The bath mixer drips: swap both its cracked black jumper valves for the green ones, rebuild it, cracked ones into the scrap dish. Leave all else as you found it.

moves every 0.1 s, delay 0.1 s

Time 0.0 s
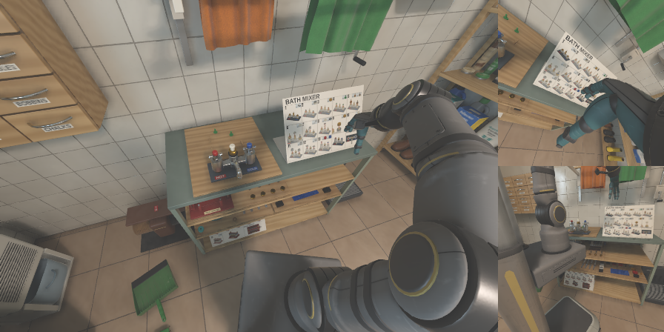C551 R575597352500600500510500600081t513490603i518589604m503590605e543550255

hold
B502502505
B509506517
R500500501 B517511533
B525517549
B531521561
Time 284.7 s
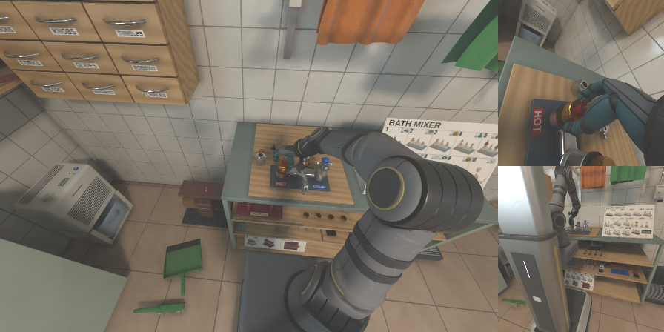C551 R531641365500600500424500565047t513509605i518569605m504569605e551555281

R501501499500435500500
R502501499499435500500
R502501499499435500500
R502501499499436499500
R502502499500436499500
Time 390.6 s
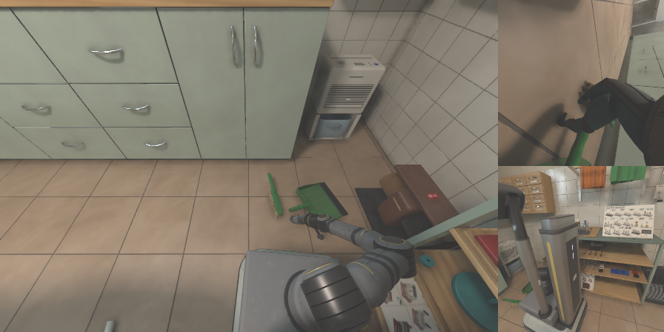C551 R563744354517583553402514511022t513515605i513563606m505537562e595638281

R503513511503502503500
R503514511
R503515510
R502513510
R502511508
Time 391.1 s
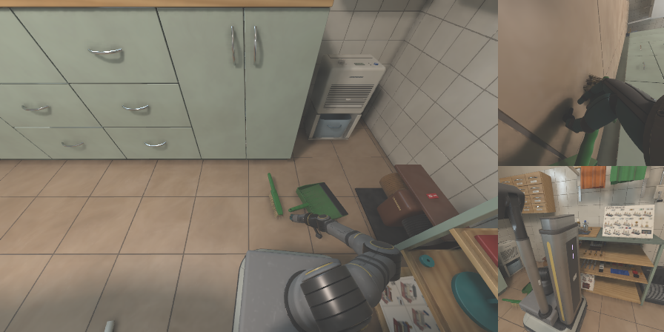C551 R565750358516582555401510513022t513515605i513563606m505537562e591647281

R502507506
R501505504
Ri500501500
hold
hold
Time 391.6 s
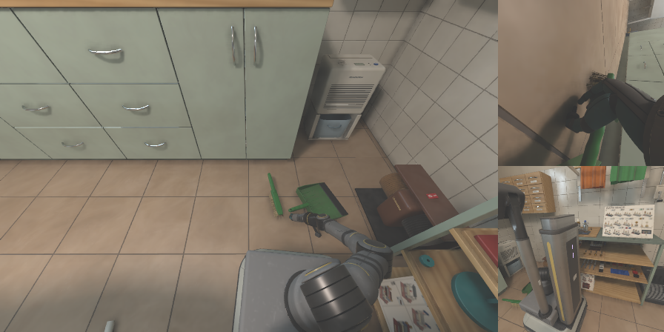C550 R565752361515582556401509513022t513515605i512563605m505537562e588650283

hold
R502501499500505499500
R502499497500509499500i500502501
R502499497500508499500
hold
hold
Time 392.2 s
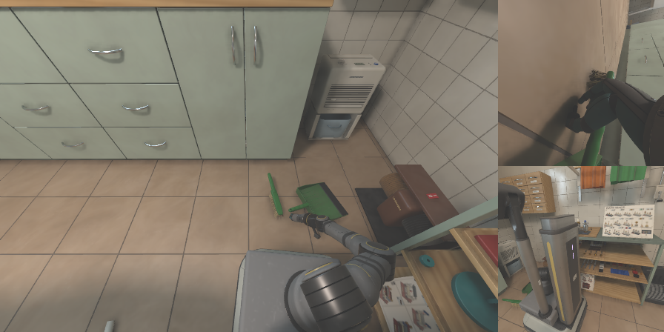C551 R565751360519582554403510520023t513516605i512565606m505537562e589650281

R500500500i501499500
hold
Ri501498499
hold
Rt500503500i500496500
Rt500505500i500496500
Ri500496500
Rt500504500i500495500
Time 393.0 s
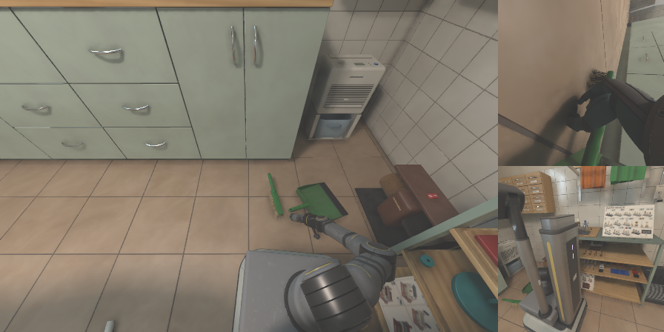C551 R565751360520582554403510521018t513519605i513562605m505537562e589650281

Rt500504500i500495500
Rt500504500i500495500
Rt500504500i500495500
Rt500503499i500497499
Rt501507498i501493498m500500498
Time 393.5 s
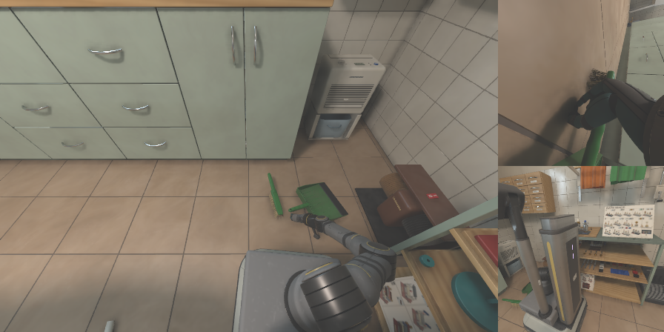C551 R565751360520582554403510521012t513522605i513557606m505537562e589650281

Rt501509497i501491497m500500497
hold
Rt501509498i501491498m500500497
Rm500500497
Ri500498500
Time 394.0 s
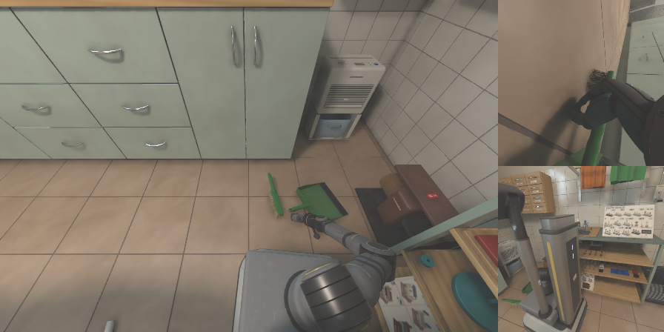C551 R566751360520582554403510521000t514531602i514548603m505537559e589650281

Rt499497502i499503502m500500504
Rt499498502i499502502
Rt499500502i499500502
R500498499t499503501i500497501m500500502
R500497498t500505500i501495500
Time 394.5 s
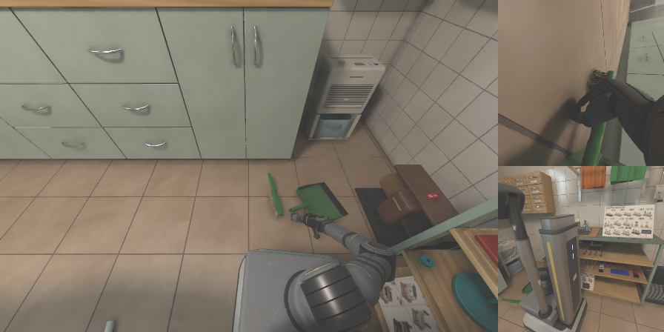C551 R565751360520582554403510521001t513530605i513550606m505537562e589650281

R500496497t500506500i501493500
Rt500503499i500495499
Rt501505498i501494498m500500499
Rt501510496i502490496m500500497
R500499499t501507498i501494498m500500498
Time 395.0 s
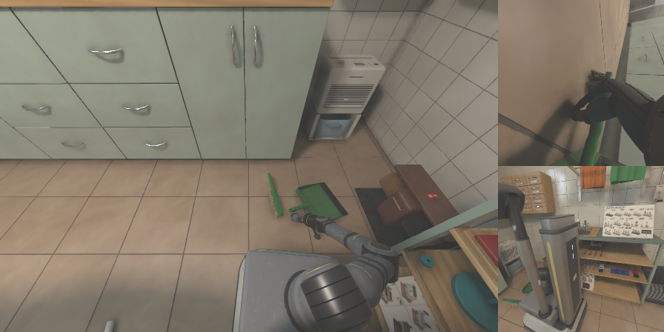C551 R566750359520582554403510521000t513532605i514546606m505537562e590649280

R499496498t500501500i500499500m500500501
R498492495t500499501i499502501
R497487492499501501500t500498500i500502500
R496483489498502502500t500497500i500502500
R495479487497504503500t500495499i499505499
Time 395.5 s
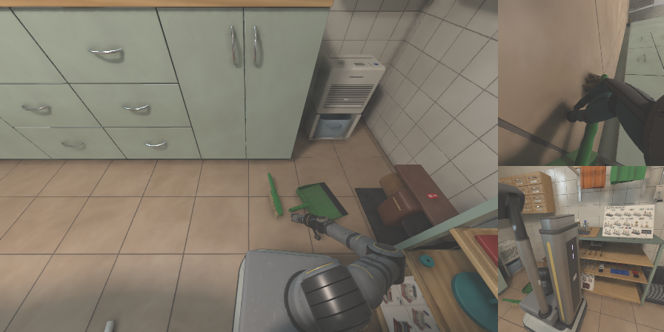C551 R565747357520582554403510522000t513531605i514547606m505537562e592646279

R495479487495506504500t500490499i499510499
R496482489494508505500
R497487493493508506500t500494500
R498493496494507505500
R499496498496505504500
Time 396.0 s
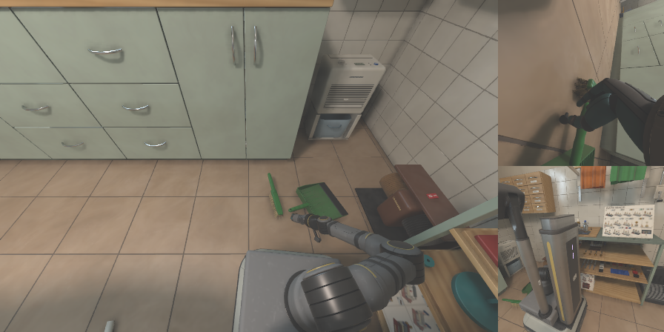C551 R563740352520587545405505531013t512521604i513557605m505537562e597637278

R499499500498503502500
R500499500
hold
hold
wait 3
R500499501498500501500t500497500i500504500
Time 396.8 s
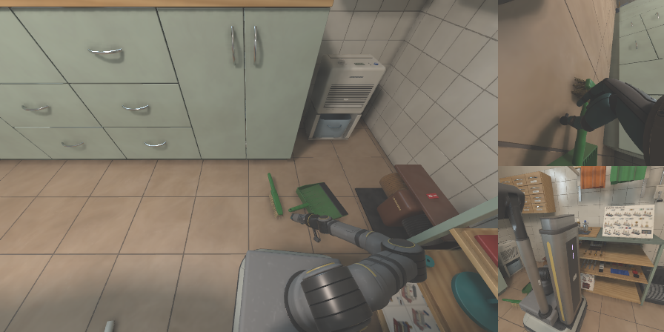C551 R563739351519589542406504534014t512521604i513557605m505537562e598635278

R501498501496501502500t500496500
R501496502494502503500
R502494502492504504500
R502493503489507505500i500501500
R503492503486509506500
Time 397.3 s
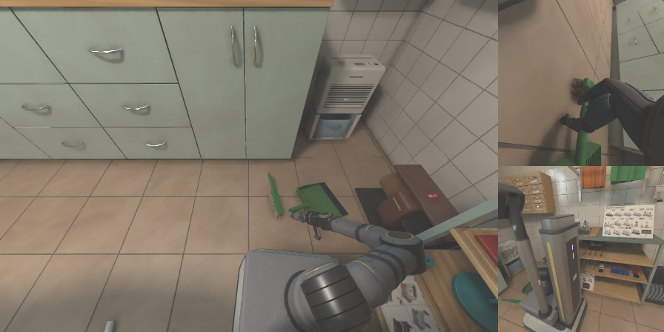C551 R563738352516593534407503537019t512517604i513561605m505537562e597632282

R503491505484512508500
R504490505482515509500
R504490506482518511500
R505491506481520512500
R506493505482522514500
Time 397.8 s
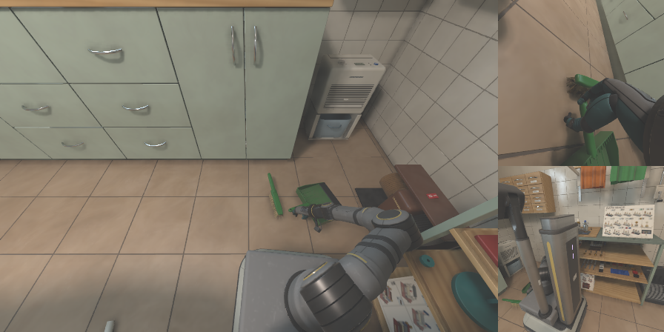C551 R564734353507600506417502556020t512517604i513562605m505537562e593622293

R507495505483525516500
R507497505484527517500
R507499505486529518500
R507501504488530519500
R508503503490532519500
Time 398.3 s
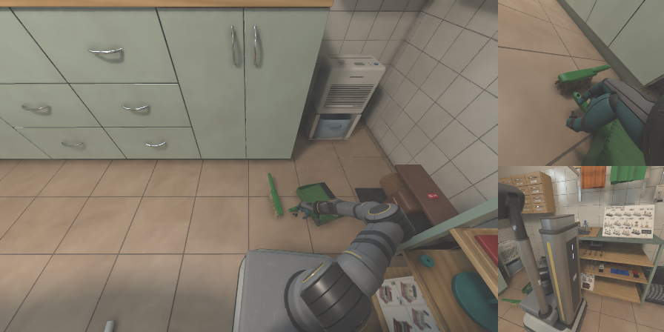C551 R566732354479596484446502584020t512517604i513562605m505537562e590622297

R508506502493533519500
R508508502495533518500
R507510501498533516500
R506511501499533515500
R505512500501533513500
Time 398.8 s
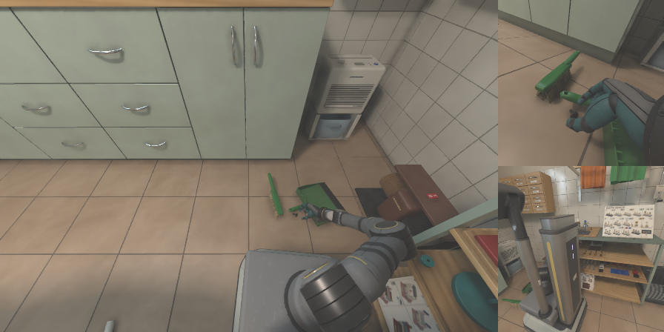C551 R569735356446584495493501600020t512517604i513562605m505537562e594631289

R505514500502532511500
R504512500502527508500
R502508500502517505500
hold
hold
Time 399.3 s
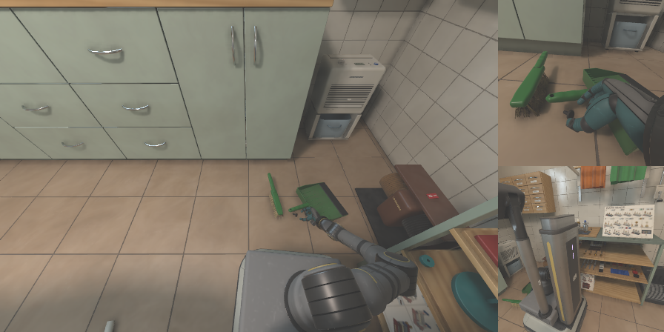C551 R570740357438576520532501595020t512517604i513562605m505537562e595645272

R500500500
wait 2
Re501495506
Re502490512
Re502487517
R500500500e500485521
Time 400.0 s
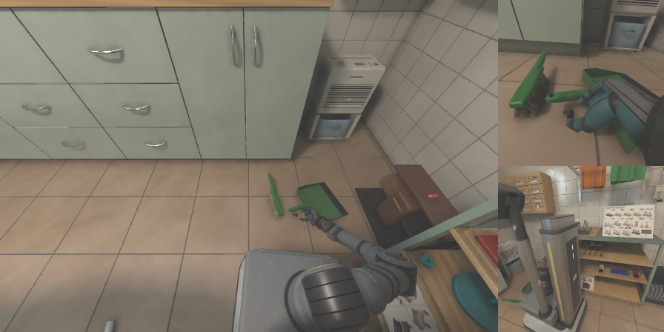C551 R570740357438576521533501594020t512517604i513562605m505537562e595644273

Re498483525
Re496481528
Re492481534
Re488481536
Re483482538
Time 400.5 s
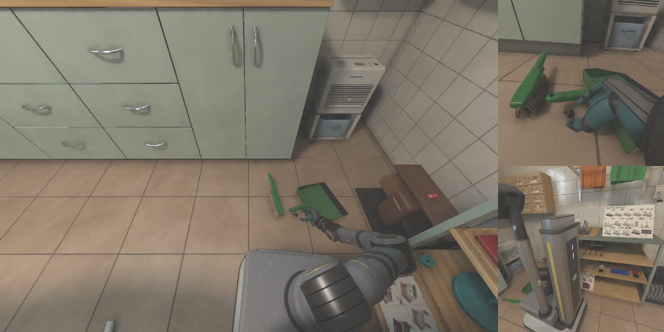C551 R570740356438576521533501594020t512517604i513562605m505537562e594637284

Re479485538
Re474488538
Re472492535
R500502501500502500500
R500504501500504501500
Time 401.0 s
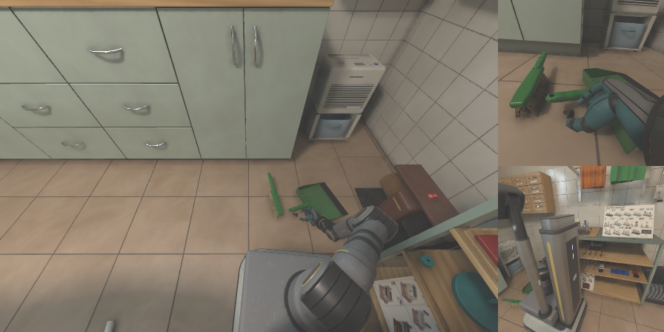C551 R570740356438576521533501595020t512517604i513562605m505537562e585631301

R500508501501507502500
R500510502501509502500
R500511502502511502500
R500511502502512503500
R500510502502513503500
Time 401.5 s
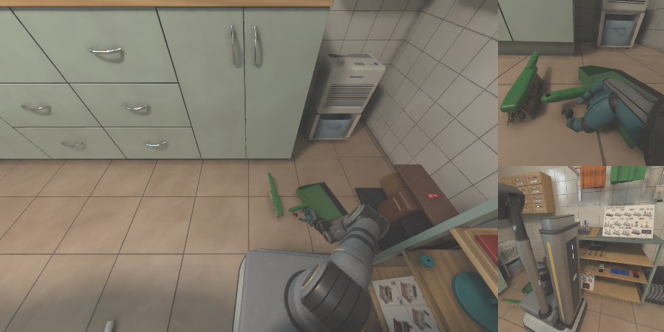C551 R570743357439574529543500591020t512517604i513562605m505537562e583634302

R500510502502512503500
R500508501502512503500
R500507501502510503500
R498505501501508502500
R497505502501506501500
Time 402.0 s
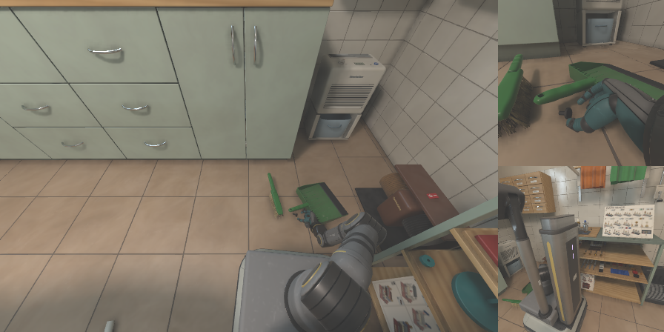C551 R570747359442570542558500581020t512517604i513562605m505537562e583640299

R496506503
R495506504
R494507505
R494506505
R495506504
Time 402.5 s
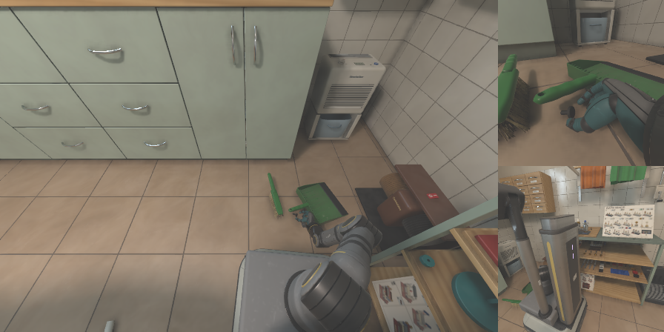C551 R568749360443569546563500578020t512517604i513562605m505537562e581644298

R496504503
R498503502
hold
R499501500
hold
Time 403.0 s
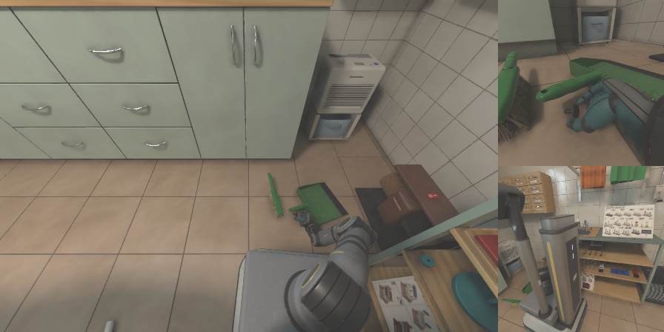C551 R567751362443569546563500578020t512517604i513562605m505537562e579646298

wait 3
Rt501505500i500496500
hold
Rt500505500i500496500
Rt500504500i500496500
Rt500504500i500496500
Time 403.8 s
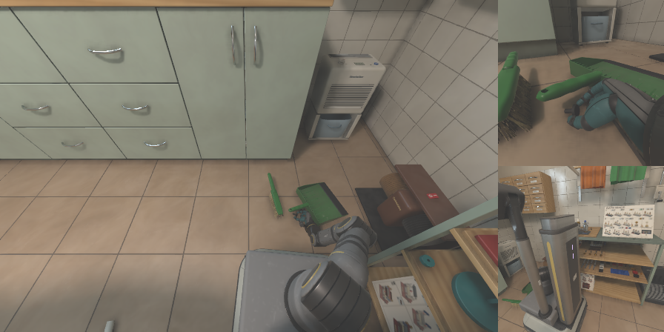C551 R567751362443569546563500578013t513522604i513558605m505537562e579646298

Rt500504500i500496500
Rt500499500i500499500
Rt500503499i500496499
Rt501508498i501492498m500500497
Rt501510497i501491497
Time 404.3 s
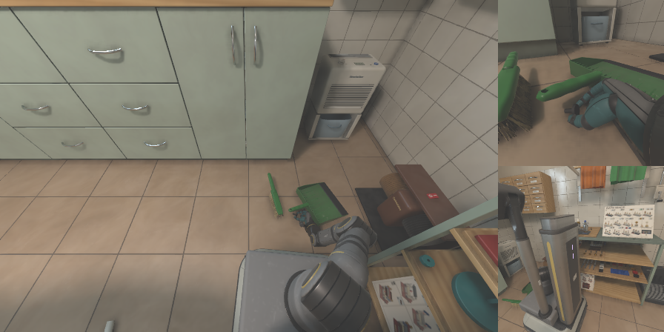C551 R567751362443569546563500578010t513524604i513555605m505537562e579646298

Ri501491498
Rt500509498m500500497
hold
Rm500500497
hold
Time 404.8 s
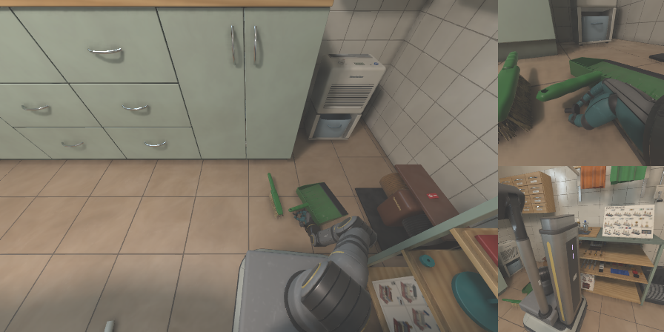C551 R567752362443569546563500578008t513525604i513554605m505537557e579646298

Rm500500498
R500499500
R501498500m500500498
R502496499
R503495497
R505492496m500501498
R507490495
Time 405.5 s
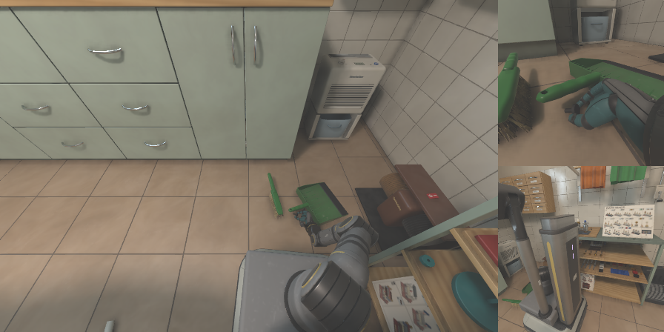C551 R567750361443569546563500578008t513525604i513554605m505537554e580645299

R507487494
R508483494
R507479494
R506476496
R504474497
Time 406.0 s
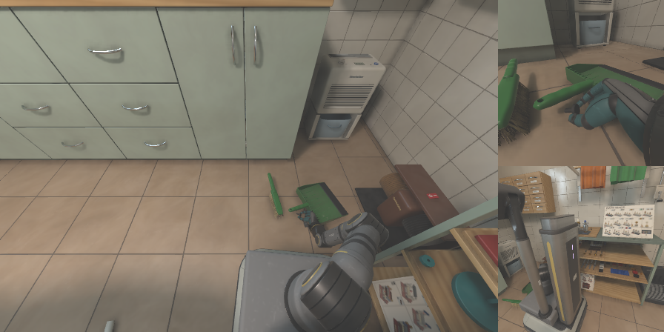C551 R571744359444569546563500578009t513525604i513554605m505538552e584638298

R502474498
R501476499
R500480500
R500486500
hold
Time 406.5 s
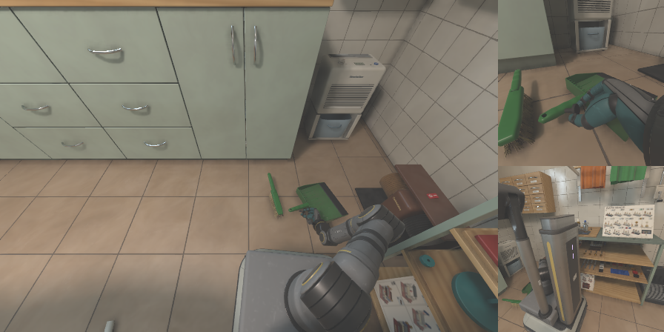C551 R572733358444569546563500578009t513525604i513554605m505538552e588627299

hold
hold
R500495504502499500500
R501489508503497499500
R501480513505495498500
